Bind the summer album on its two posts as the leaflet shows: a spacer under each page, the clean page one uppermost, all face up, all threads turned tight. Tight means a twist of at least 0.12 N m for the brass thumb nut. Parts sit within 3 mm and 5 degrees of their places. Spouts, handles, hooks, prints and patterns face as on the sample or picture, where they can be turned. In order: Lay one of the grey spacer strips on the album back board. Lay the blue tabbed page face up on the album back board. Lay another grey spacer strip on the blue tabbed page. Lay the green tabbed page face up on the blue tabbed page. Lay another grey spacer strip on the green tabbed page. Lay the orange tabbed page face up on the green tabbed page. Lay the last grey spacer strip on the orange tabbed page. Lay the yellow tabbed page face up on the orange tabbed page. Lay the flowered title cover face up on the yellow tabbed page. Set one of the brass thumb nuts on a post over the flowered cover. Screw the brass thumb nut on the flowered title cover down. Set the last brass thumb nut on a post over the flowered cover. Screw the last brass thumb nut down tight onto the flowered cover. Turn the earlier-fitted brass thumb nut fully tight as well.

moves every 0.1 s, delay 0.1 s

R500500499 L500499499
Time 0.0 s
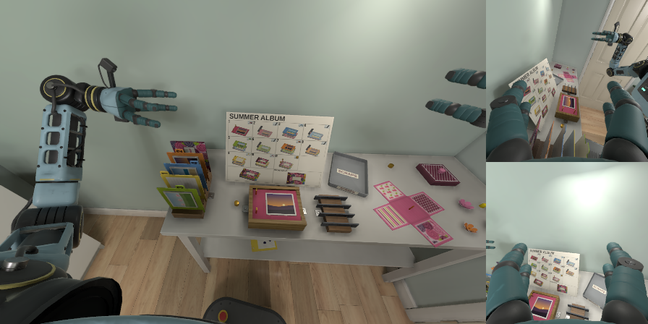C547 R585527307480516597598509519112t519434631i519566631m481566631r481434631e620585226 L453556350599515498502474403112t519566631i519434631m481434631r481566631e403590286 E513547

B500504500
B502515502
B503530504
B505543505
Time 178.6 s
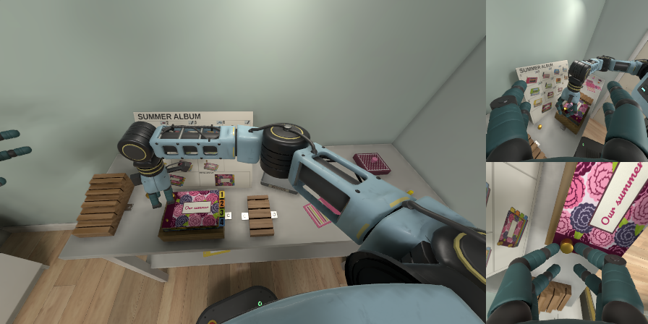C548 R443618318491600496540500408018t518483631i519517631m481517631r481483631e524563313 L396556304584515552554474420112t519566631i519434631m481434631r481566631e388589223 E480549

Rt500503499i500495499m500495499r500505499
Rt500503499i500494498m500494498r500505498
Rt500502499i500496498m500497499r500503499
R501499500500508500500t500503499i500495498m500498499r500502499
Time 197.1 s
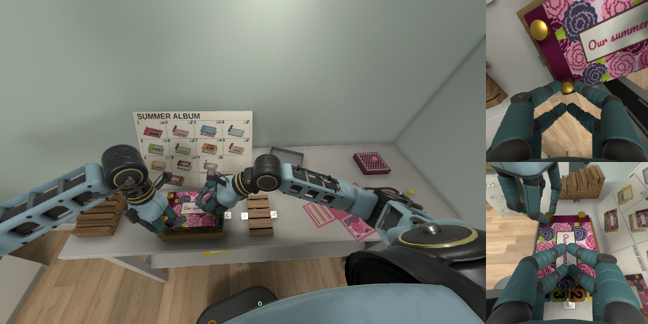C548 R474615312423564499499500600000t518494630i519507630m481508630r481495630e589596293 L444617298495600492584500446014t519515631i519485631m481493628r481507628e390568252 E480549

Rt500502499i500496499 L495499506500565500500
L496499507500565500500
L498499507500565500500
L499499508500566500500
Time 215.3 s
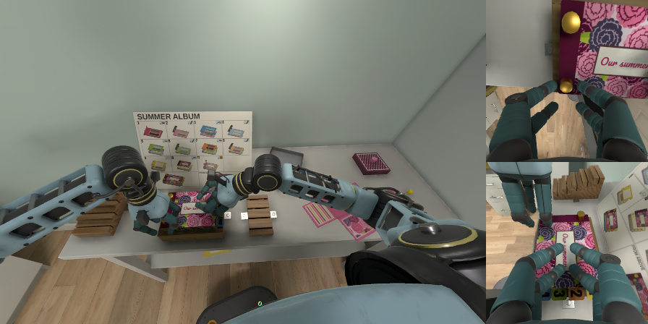C548 R474615312423564500499500600008t518488631i519512631m481510631r481490631e589596294 L448618297503600491595500531028t518522631i519478631m481479631r481522631e389570252 E480549

L507500505500432500500
L506500507500432500500
L505500508500432500500
Rm500506502r500492503 L503500508500432500500
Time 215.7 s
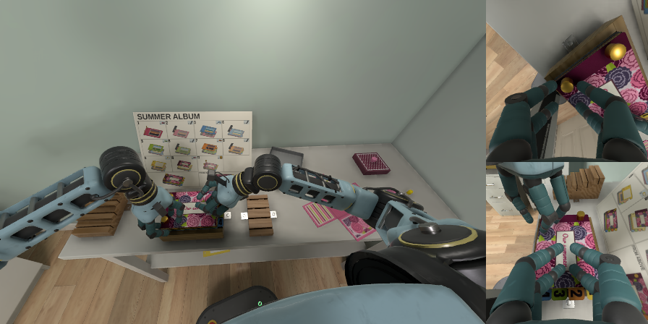C548 R474615312423564499499500600008t518488631i519512631m481511631r481490631e589596294 L450618299508600495551500586028t518522631i519478631m481479631r481522631e390572251 E480549

Rm500507502 L501500509500432500500
L499500508500432500500
Rr500491503 L497500509500432500500
L496500508500432500500
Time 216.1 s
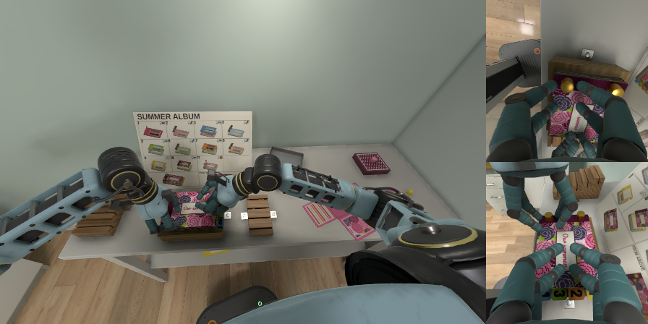C548 R474615312423564499499500600008t518488631i519512631m481511631r481490631e589596294 L450618303509600504463500593028t518522631i519478631m481479631r481522631e390575250 E480549

Rm500507502 L494500507500434500500
Rr500490503 L494500505501442500500
L495500503501455500500
Rm500507502 L497500501500473500500
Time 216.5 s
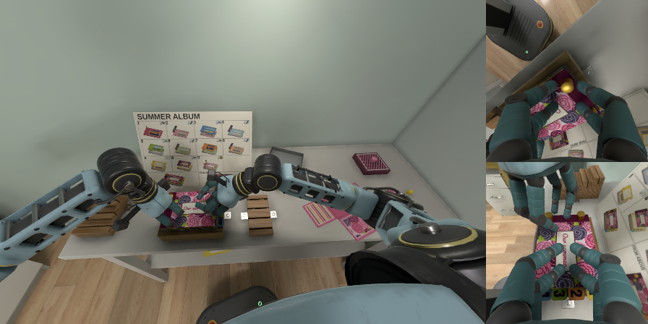C548 R474615312423564499499500600008t518488631i519512631m481511631r481490631e589596294 L449618305505600508414500551027t518522631i519478631m481479631r481522631e391577250 E480549

L499500500500488500500
Rr500490503
Rr500489503
hold
hold
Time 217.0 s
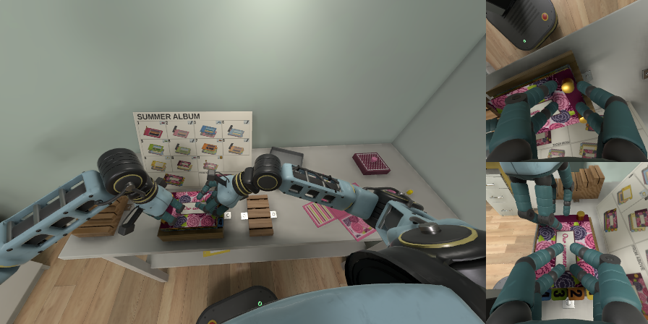C548 R474615312423564499499500600008t518488631i519512631m481511631r481489631e589596294 L448618305503600509407500537027t518522631i519478631m481479631r481522631e391578249 E480549

Rm500507503
Rr500489503 L499501500
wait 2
Li500501500
Rm500508502r500490503
hold
Lt500497500i500503500m500502500r500498500
Lt500494500i500505500m500505500r500495500
hold
L499501500t500494500i500506500m500505500r500496500
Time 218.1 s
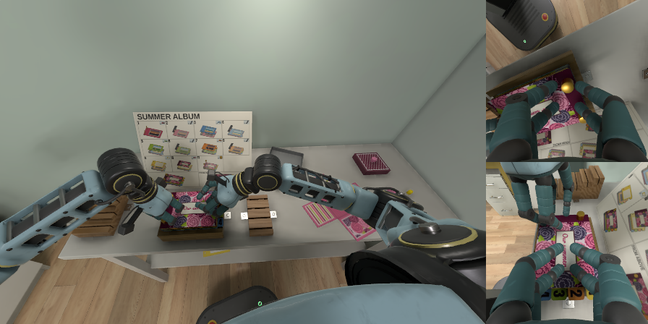C548 R474615312423564500499500600008t518488631i519512631m481512631r481488631e589596294 L448618305503600509407500537021t518517631i519480631m481482631r481518631e391578250 E480549

Lt500499500i500506500m500505500r500496500
Rm500507503 Li500506500m500505500r500496500
Li500506500m500505500r500496500
Li500506499m500505500r500496500
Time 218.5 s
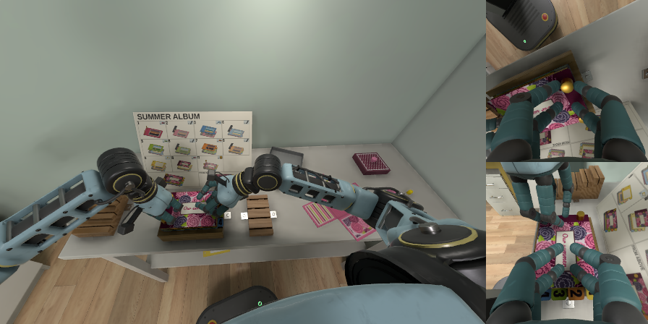C548 R474615312423564500499499600008t518488631i519512631m481512631r481488631e589596294 L448618305503600509407500537017t518517632i519484632m481488631r481514631e391578250 E480549

Li500507499m500505500r500496500
Rr500491503 Li500502499m500505500r500496500
Lm500505500r500496500
Rm500507502 Lr500496500
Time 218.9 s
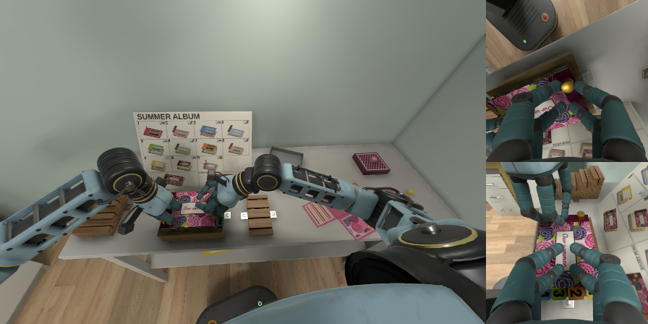C548 R474615312423564500499499600008t518488631i519512631m481512631r481488631e589596294 L448618305503600509407500537017t518517632i519484632m481493631r481509631e391578250 E480549

Lr500496500
Rr500492503 Lt500496499i500504499m500503499r500497499
Lt500484493i500522490m500521488r500480489
Lt500474486i500537477m500535474r500466475
Lt500470481i500543467m500540464r500461466
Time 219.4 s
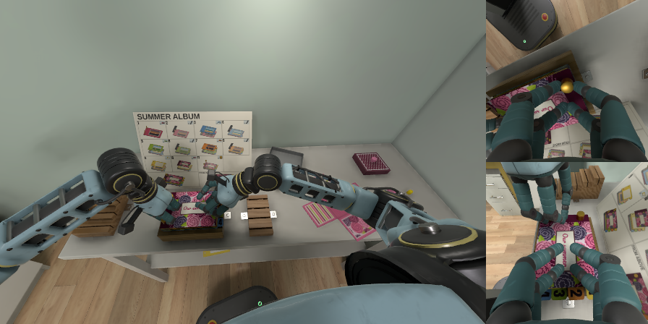C548 R474615312423564500499500600008t518488631i519512631m481512631r481488631e589596294 L448618305503600509407500537013t518515631i519485631m481496631r481507630e391578250 E480549

Lt501471482
Rr500492503 Lt501472483i500542468
L501500499500509500500
L502500498500521500500
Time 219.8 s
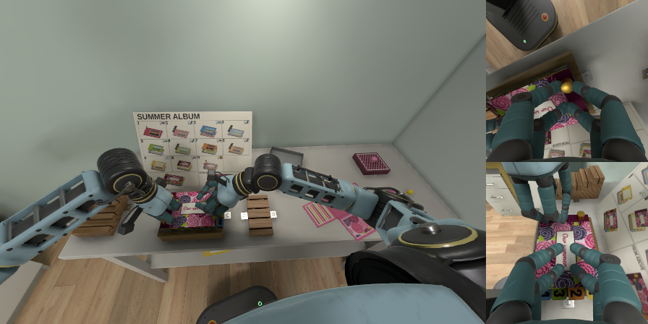C548 R474615312423564499499500600008t518488631i519512631m481512631r481488631e589596294 L448618305504600509408500539011t519513630i519486630m481497630r481506630e391578249 E480549

Rm500506502 L503500497500531500500
Rr500493503 L503500496500536500500
L502500496501529501500
hold
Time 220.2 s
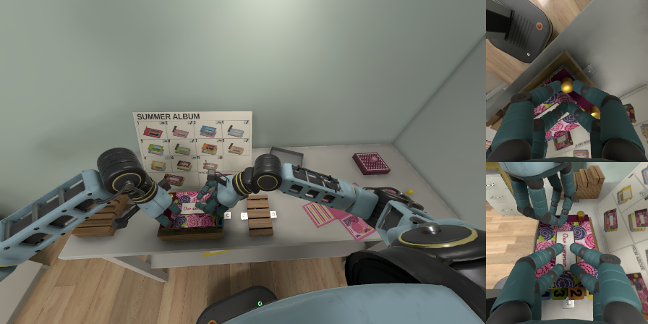C548 R474615312423564499499500600008t518488631i519512631m481512631r481488631e589596294 L449618305507600507425501567011t520513630i519486630m481497630r481506630e391577249 E480549

hold
L499500499500502500500
hold
Rm500505501
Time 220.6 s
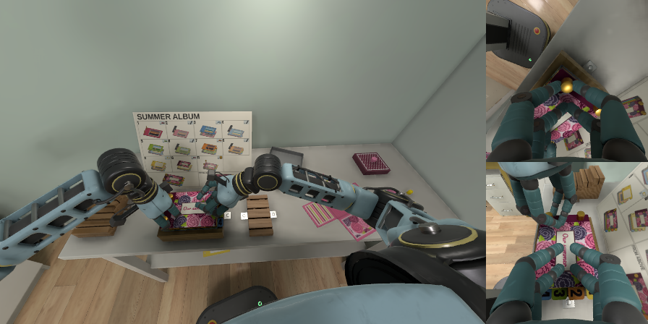C548 R474615312423564499499500600008t518488631i519512631m481512631r481488632e589596294 L450618304507600507432500573011t520513630i519486630m481497630r481506630e390576249 E480549

Rr500493502
L500500498500508501500
L501500497500519501500
L501500497500521501500
Rm500504501
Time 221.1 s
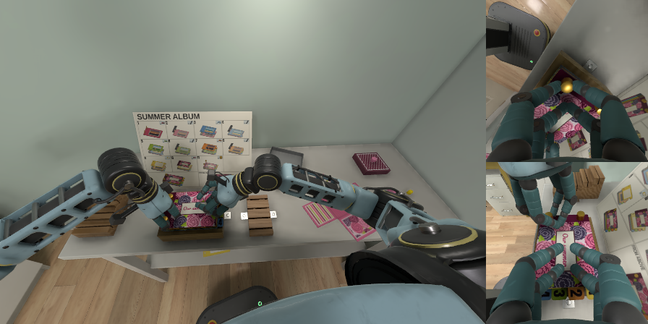C548 R474615312423564499499500600008t518488631i519512631m481513631r481488631e589596294 L450618304508600505441500581011t520513630i519486630m481497630r481506630e390576250 E480549

Rr500494502
hold
Rm500503501 L499500499501501500500t498472484i501542468
Li501542468
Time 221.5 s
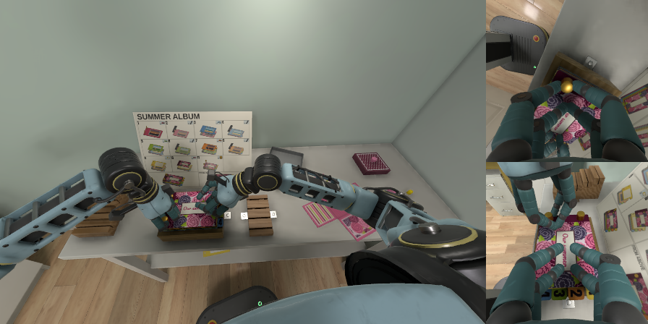C548 R474615312423564499499500600008t518488631i519512631m481513631r481488631e589596294 L450618304508600505448500585011t520513630i519486630m481497630r481506630e390576250 E480549

Li502542468
Li502542468
Rm500502501 Lt500472484i502542468
L500500498500512500500i502542468
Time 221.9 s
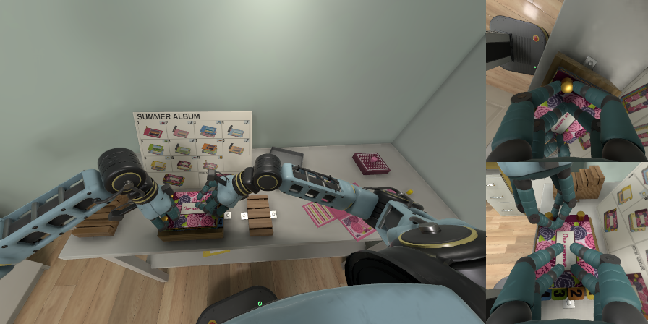C548 R474615312423564499499500600008t518488631i519512631m481513631r481488631e589596294 L450618304508600505448500585011t518513630i519486630m481497630r481506630e390576250 E480549

Rm500502502 L501500496500528500500i502542468
Rr500495502 L501500495500531500500i502542468
L500500497501521500500i502542468
Rm500502501 Li502542468
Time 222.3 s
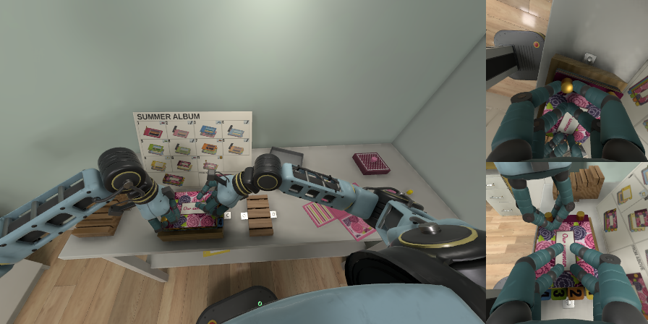C548 R474615312423564500499500600008t518488631i519512631m481512631r481487631e589596294 L451618303509600502472501596011t520513630i519487630m481497630r481506630e390575250 E480549

Rr500496502 Li502542468
Li502542468
Li502542468
L500500499500505500500i502542468
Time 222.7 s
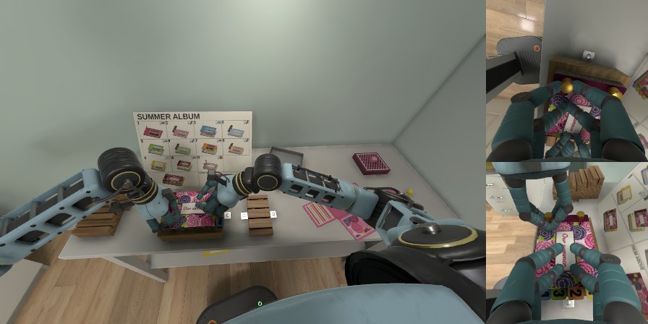C548 R474615312423564500499500600008t518488631i519512631m481512631r481488632e589596294 L451618302509600502475500597011t520513630i519487630m481497630r481506630e390575250 E480549

Rr500496502 L500500498500512500500i502542468
Rm500501501 L500500498501513500500i502542468
Rr500497501 Li502542468
Li503542468
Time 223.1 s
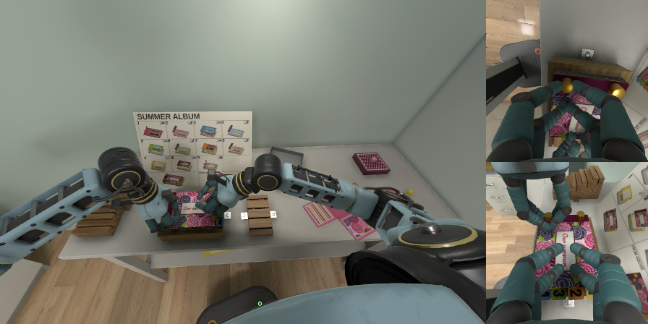C548 R474615312423564500499500600008t518488631i519512631m481512632r481488632e589596294 L451618302510600501485500599011t520513630i519487630m481497630r481506630e390575250 E480549

Rm500501500 Lt498472484i503542468
Li503542468
Rr500498501 L499500499500502501500i503542468
L499500498500512501500i503542468
L499500496500526500500i503542468
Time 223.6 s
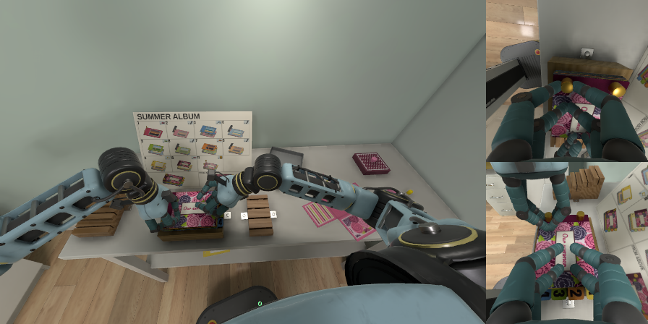C548 R474615312423564499499500600008t518488631i519512631m481512631r481488631e589596294 L451618302509600501487500599011t519513630i519487630m481497630r481506630e390575250 E480549

L499500495501528500500i503542468
Rm500500501r500498501 Li503542468
Li503542468
L499500499500502500500i503542468
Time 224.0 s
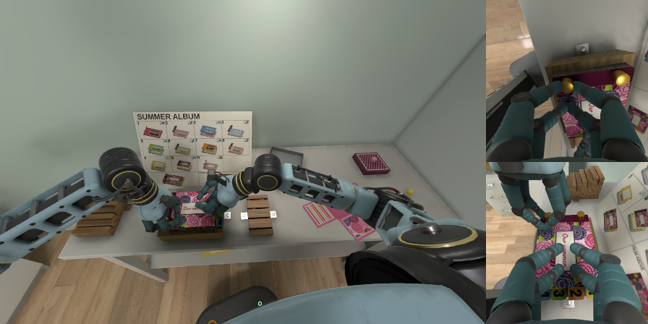C548 R474615312423564499499500600008t518488631i519512631m481512631r481488631e589596294 L451618301509600499513500599011t519513630i519487630m481497630r481506630e390574250 E480549

Rr500499501 Li503542468
Li503542468
L499500498501511500500i503542468
L498500496500525500500i503542468
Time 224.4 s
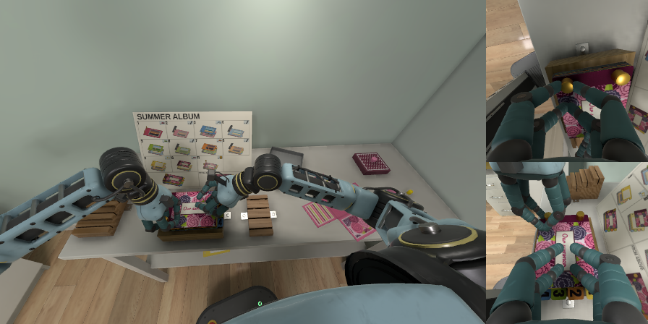C548 R474615312423564500499500600008t518488631i519512631m481512631r481487631e589596294 L451618301509600498516500599011t518513630i519487630m481497630r481506630e390574250 E480549

Rm500499500r500500501 L498500496500528499500i503542468
Li503542467
Li503542467
L499500499501502500500i503542467
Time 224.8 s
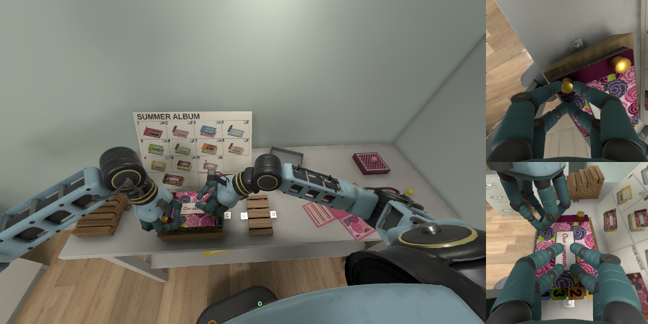C548 R474615312423564500499500600008t518488631i519512631m481512632r481488632e589596294 L450618300509600496540500592011t518513630i519487630m481497630r481506630e390573251 E480549

Li503542467
Rm500499499 Li503542467
Rr500501500 L499500500500501500500i503542467
L498500498500511500500i503542467
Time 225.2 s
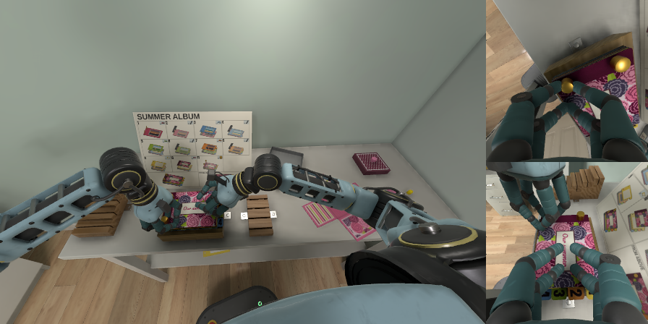C548 R474615312423564499499500600008t518488631i519512631m481513631r481488631e589596294 L450618300508600496540500592011t518513630i519487630m481497630r481506630e390573251 E480549

L497500497500525500500i503542467
Rm500498499 L497500496500528500500i503542467
Rm500497500 Li503542467
Li503542467
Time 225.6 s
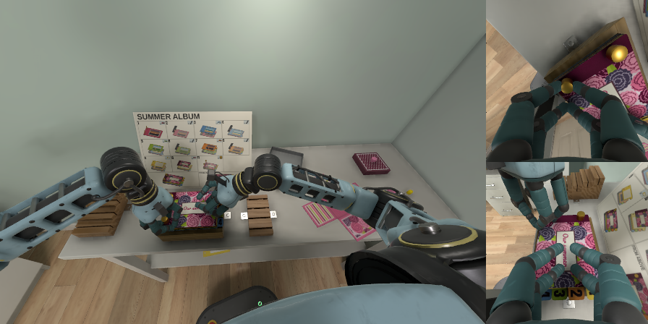C548 R474615312423564499499500600008t518488631i519512631m481513631r481488631e589596294 L450618299507600494562500579011t518513630i519487630m481497630r481506630e390572251 E480549

Li503542467
Lt500473484i503542467
L499500499500502499500i503542467
Rm500497499r500501500 L498500498500512499500i503542467
L496500497500526500500i503542467
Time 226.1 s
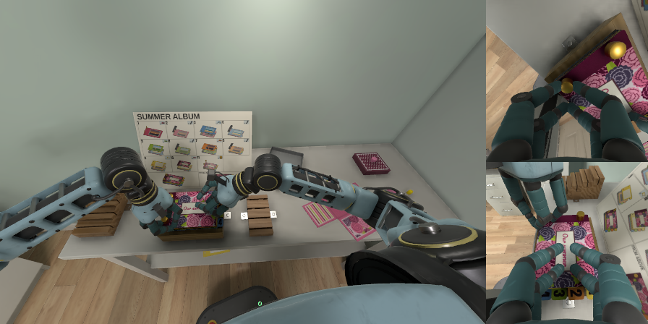C548 R474615312423564499499500600008t518488631i519512631m481512631r481488631e589596294 L450618299507600494563500577011t519513630i519487630m481497630r481506630e389572251 E480549

L496500497500527500500i503542467
L497500498500518500500i503542467
Li503542467
Li503542467
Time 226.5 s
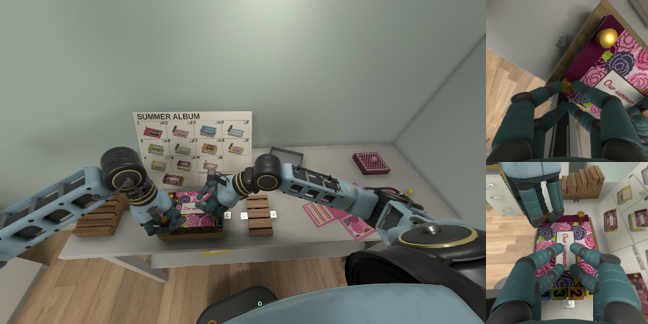C548 R474615312423563499499500600008t518488631i519512631m481512631r481488631e589596294 L449618298505600493580500559011t519513630i519487630m481497630r481506630e389572251 E480549

Li503542467
L499500500500501500500i504542467
Rm500497499 L498500499500511500500i504542467
L496500498500525500500i504542467
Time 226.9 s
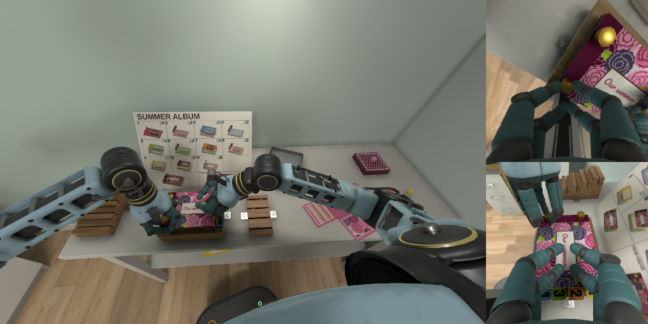C548 R474615312423563499499500600008t518488631i519512631m481512631r481488631e589596294 L449618298505600493581500558010t519513630i519487630m481497630r481506630e389572251 E480549

Rr500502499 L496500498500528500500t498473485i504542467
Rr500502500 Li504542467
Li504542466
Rr500502500 Li504542466
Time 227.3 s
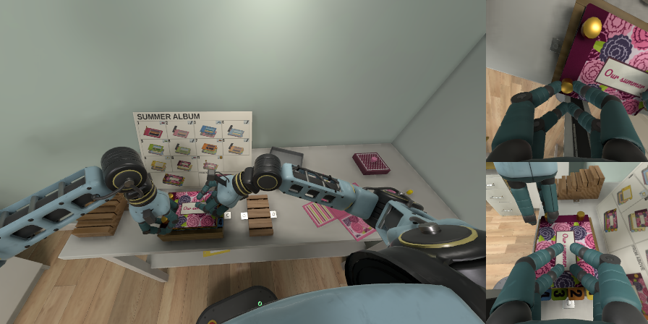C548 R474615312423564499499500600008t518488631i519512631m481511631r481488631e589596294 L448618297503600492594500535011t519513630i519487630m481497630r481506630e389571251 E480549

Rm500497500 Li504542466
L499500499499501500500i504542466
L498500499499512500500i504542466
L496500499500526500500i504542466
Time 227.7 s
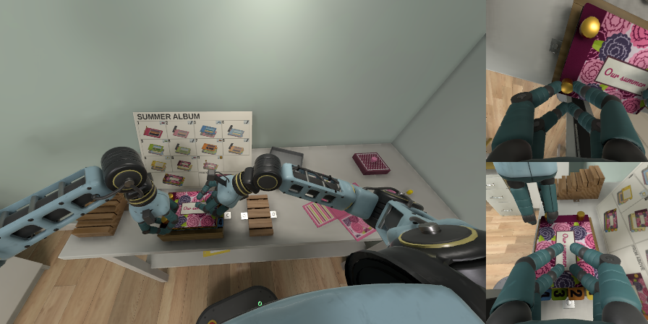C548 R474615312423564499499500600008t518488631i519512631m481511631r481488631e589596294 L448618297503600491594500534011t519513630i519487630m481497630r481506630e389571251 E480549

L495500499500528500500i504542466
Rm500498500r500503500 Li504542466
Li504542466
Li504542466
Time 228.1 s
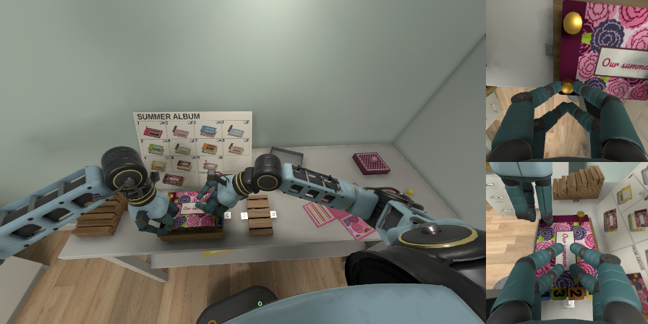C548 R474615312423564500499500600008t518488631i519512631m481511631r481488631e589596294 L447618297501600491600500509011t519513630i519487630m481497630r481506630e389570252 E480549

Li504542466
L499500499500501500500i504542466
Rm500498499 L498500499500512500500i504542466
Rr500503499 L496500500500526500500i504542466
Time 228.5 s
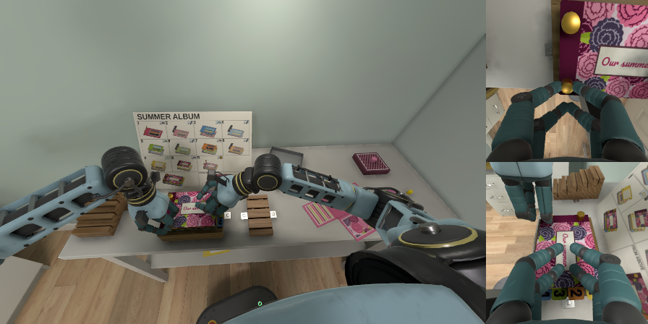C548 R474615312423564499499500600008t518488631i519512631m481511631r481488631e589596294 L447618297501600491600500508011t519513630i519487630m481497630r481506630e389570252 E480549

L495500500500528501500i504542466
Rm500498499 Li504542466
Li504542466
L499500499499502500500i504542466
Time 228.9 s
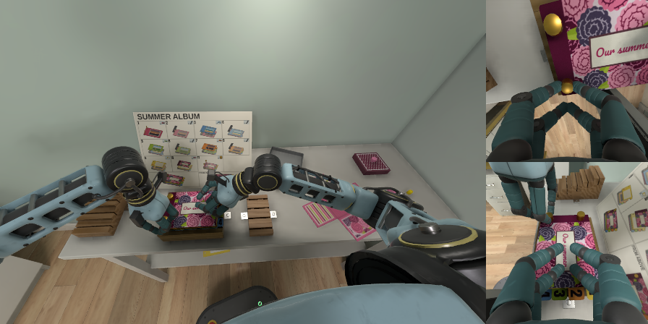C548 R474615312423563499499500600008t518488631i519512631m481512631r481488631e589596294 L445618297498600491598500482011t519513630i519487630m481497630r481506630e389569252 E480549

Li504542466
Rm500498500 Li504542466
L499500500500501500500i504542466
L498500500500511500500i504542466
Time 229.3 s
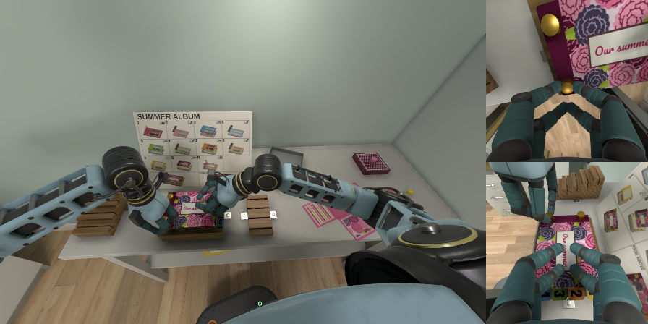C548 R474615312423563499499500600008t518488631i519512631m481512631r481488631e589596294 L445618297498600491598500481011t519513630i519487630m481497630r481506630e389569252 E480549

L496500501500525500500i504542466
L495500501500527500500i504542466
L497500501500518500500i505542466
L498500500i505542466
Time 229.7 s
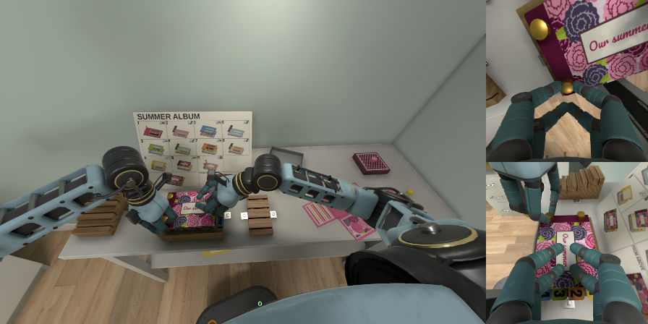C548 R474615312423564499499500600008t518488631i519512631m481511631r481488631e589596294 L445618298496600492592500461011t519513630i519487630m481497630r481506630e389568252 E480549

Li505542466
Rr500503500 Li505542466
L499500500500501500500i505542466
L498500500500511500500i505542466
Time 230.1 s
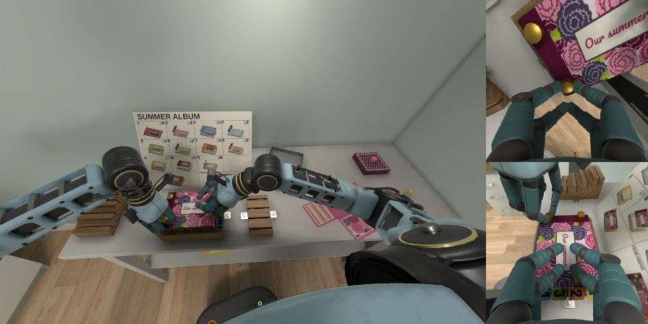C548 R474615312423563499499500600008t518488631i519512631m481511631r481488631e589596294 L444618298496600492590500456011t519514630i519487630m481497630r481506630e389568252 E480549

L496500502500525500500i505542466
Rm500498500 L496500502500528500500i505542466
Li505542466
Li505542466
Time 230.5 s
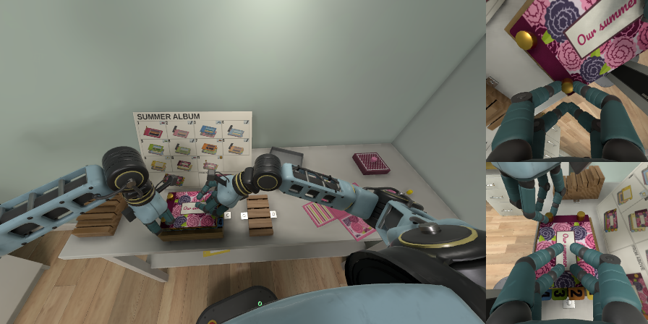C548 R474615312423564499499500600008t518488631i519512631m481512631r481489631e589596294 L443618298494600493577500436011t519513630i519487630m481497630r481506630e389567252 E480549

Li505542466
Li505542466
L499500500500501500500i505542466
L498500501500512500500i505542466
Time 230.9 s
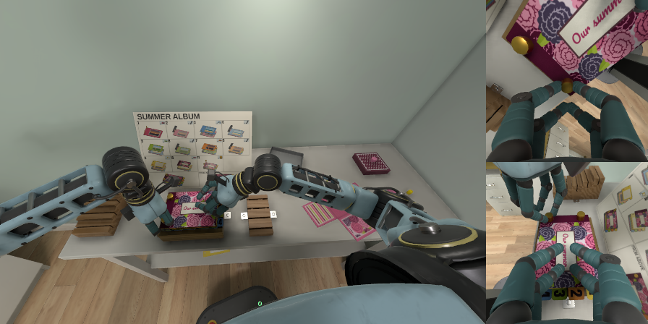C548 R474615312423564499499500600008t518488631i519512631m481511631r481488631e589596294 L443618298494600493575500434011t519513630i519487630m481497630r481506630e389567252 E480549

L497500502499526500500i505542466
Rr500503499 L497500503499528501500i505542466
Li505542466
L499500501500508500500i505542466
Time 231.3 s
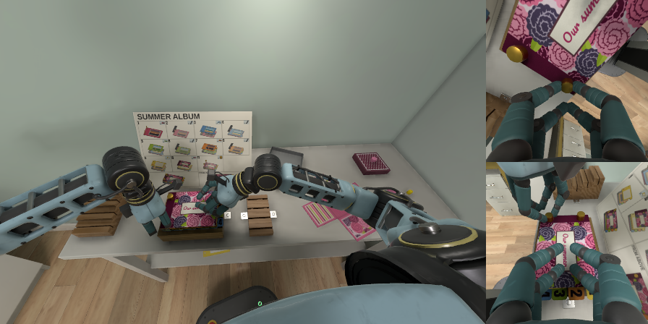C548 R474615312423564499499500600008t518488631i519512631m481511631r481488631e589596294 L443618299492600494559500419011t519514630i519487630m481497630r481506630e389567253 E480549

L499500500i505542466
Li505542466
Li505542466
L499500501500511500500i505542466
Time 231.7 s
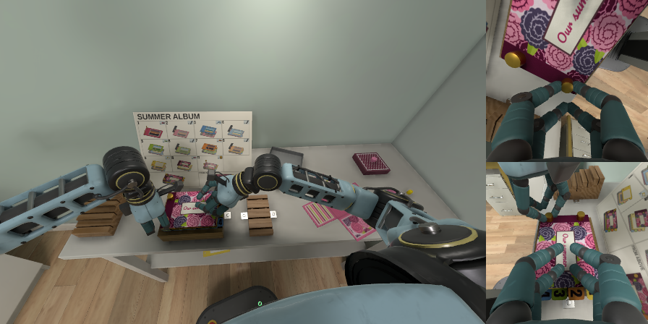C548 R474615312423564500499500600008t518488631i519512631m481511631r481488631e589596294 L443618299492600495554500416011t519514630i519487630m481497630r481506630e389566253 E480549

L498500503500525500500i505542466
L498500503500528500500i505542466
Rm500499500 L498500502i505542466
L499500501500508500500i505542465
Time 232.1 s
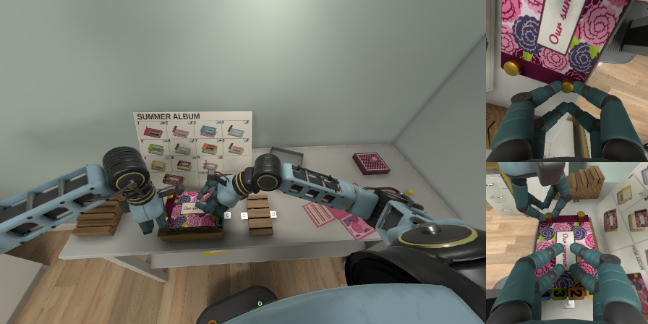C548 R474615312423564500499500600008t518488631i519512631m481511631r481488631e589596294 L442618300491600497533500406011t519514630i519487630m481497630r481506630e389566253 E480549

Li505542465
Li505542465
Li505542465
L499500501500511500500i505542465
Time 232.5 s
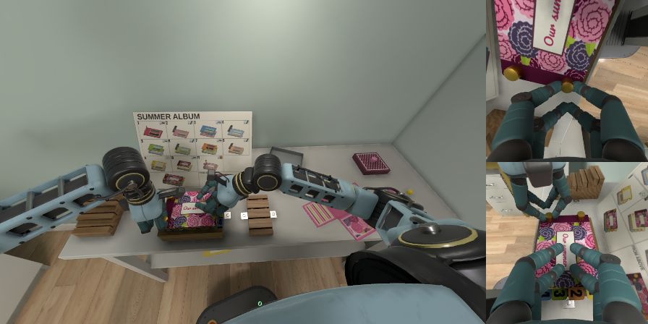C548 R474615312423564500499500600008t518488631i519512631m481511631r481488631e589596294 L442618300491600498530500404011t519514630i519487630m481497630r481506630e389566253 E480549

Rr500504499 L499500503500525500500i505542465
L499500504500528500500i505542465
L499500502i505542465
Li505542465
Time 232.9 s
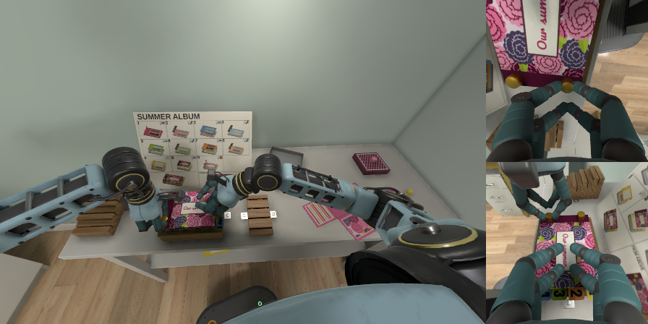C548 R474615312423564500499500600008t518488631i519512631m481511631r481488631e589596294 L442618301490600500506501400011t519514630i519487630m481497630r481506630e388565253 E480549

Li505542465
Li505542465
L499500500500502500500i505542465
L500500501500512500500i505542465
